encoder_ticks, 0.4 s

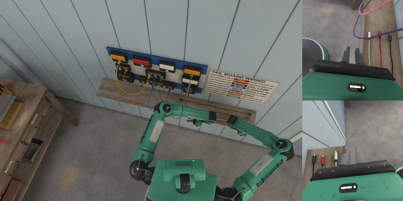R joints 98 37 -128 96 -112 95 -31, 599 -383 46, 4 -71 -71, -100 -6 1, 17. L joints 92 -1 -120 76 -92 105 -15, 584 61 46, 0 71 -71, 100 0 0, 17. Torso joints 567. Base. Camera -92 14 1713, 41 20 -89, 29 -95 -8
3160,2473,595,3144,771,3125,1695,17,3094,2034,682,2909,1006,3240,1882,17,567,0,0,2048

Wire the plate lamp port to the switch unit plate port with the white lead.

3151,2461,600,3108,774,3120,1694,17,3085,2023,676,2869,1004,3244,1873,17,567,0,0,2048
